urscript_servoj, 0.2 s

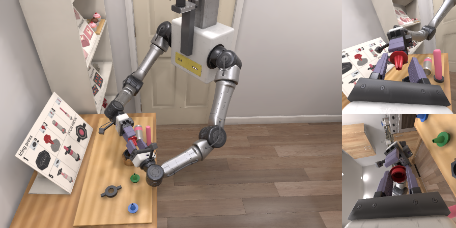R joints 47 -1 -43 72 86 -50 -148, 594 164 198, 12 97 -23, 5 -24 -97, 34. L joints 44 27 -32 56 144 -90 59, 599 203 189, -12 -97 23, -88 0 -48, 50. Torso joints 409. Base. Camera 991 884 1031, -50 -57 -65, -76 65 1
servoj([0.8179, -0.0088, -0.7539, 1.2527, 1.4956, -0.8647, -2.5752]) # right
rq_move(163) # right
servoj([0.7670, 0.4779, -0.5611, 0.9698, 2.5081, -1.5728, 1.0358]) # left
rq_move(118) # left
set_torso([0.409])
set_base([0.000, 0.000, 0.0000])

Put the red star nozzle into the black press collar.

servoj([0.8270, 0.0211, -0.7668, 1.2874, 1.4692, -0.8813, -2.5385]) # right
rq_move(171) # right
servoj([0.7710, 0.4797, -0.5594, 0.9565, 2.5088, -1.5845, 1.0328]) # left
set_base([0.000, 0.000, 0.0003])
